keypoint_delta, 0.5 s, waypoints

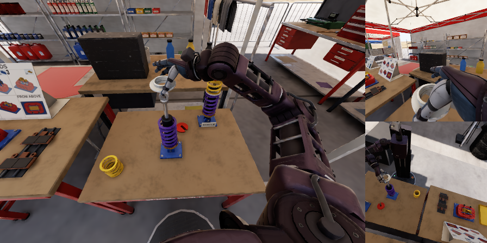R -77 203 359, -75 66 -10, -31 -22 93, 81, tips 6 -5 104, 21 112 91, 3 104 103, -14 88 100, -27 96 80. Base. Head -17 48. Camera 1374, 0 74 67, 100 0 0

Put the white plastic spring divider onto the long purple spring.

R498532504494494499502500502t497513502i500500500m500499500r502486502l500500500 B500500500
